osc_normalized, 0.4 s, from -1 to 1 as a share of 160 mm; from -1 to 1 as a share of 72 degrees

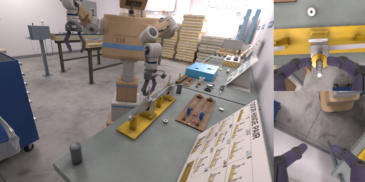R 357 -292 1147, 0 0 -100, 12 99 0, 50, tips 0 -33 146, 0 33 147. L 506 143 967, 1 3 -100, 83 -56 -1, 24, tips 0 21 130, 0 -20 130. Base. Camera 1216 63 1311, -91 2 -42, -2 100 8

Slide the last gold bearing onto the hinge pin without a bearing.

[0.000, 0.000, 0.000, 0.000, 0.000, 0.000, 0.21, 0.000, 0.000, 0.000, 0.000, 0.000, 0.000, -0.004, 0.004, -0.163, 0.000, 0.000, 0.000, 0.85, 0.000, 0.000, 0.000, 0.000, 0.000, 0.000, 0.000, 0.000, 0.000]
